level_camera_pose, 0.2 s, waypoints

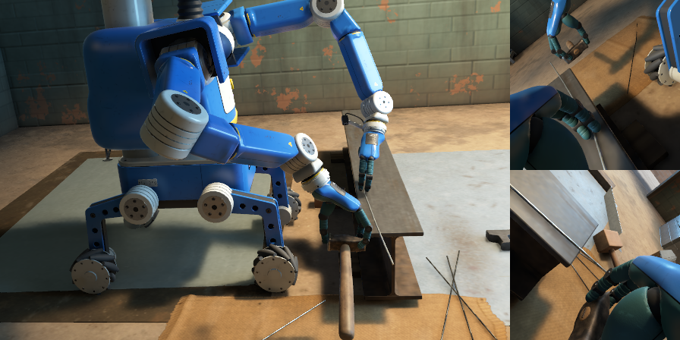R 151 571 1114, -8 99 -9, 98 6 -20, 58, tips 14 11 125, 25 79 125, -1 89 126. L 259 566 1442, -15 99 0, 16 3 99, 61, tips 14 -9 124, 21 -84 125, 4 -86 125. Base. Camera 784, -3 33 94, 100 8 0
R538643528492599491598506480058t500500500i500500500m500500500 L565642610485599500516503599061t500500500i500500500m500500500 B500500500

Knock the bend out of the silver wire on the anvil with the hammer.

R538642528492599490598505480043t503533493i496483497m505485498 L564640610482598498508503600061t501500500m500501500
